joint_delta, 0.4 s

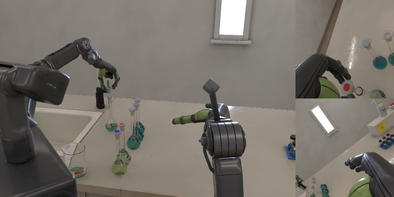R joints 61 32 -5 117 -98 86 -99, 434 -109 1281, -6 94 -34, 100 7 3, 96, tips 15 -12 123, 21 106 124, 4 106 125, -13 107 122, -28 104 102. L joints 128 66 -119 50 115 -72 -31, 523 579 1125, -1 1 -100, -98 21 1, 26, tips 15 -26 124, 24 -67 125, 7 -67 125, -10 -41 59, -21 -40 54. Torso joints 409. Camera -63 -669 1641, 50 78 -39, 84 -54 -1

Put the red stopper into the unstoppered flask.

L496508501505498504497485t500494499i500503499m499503499r500500500l500500500
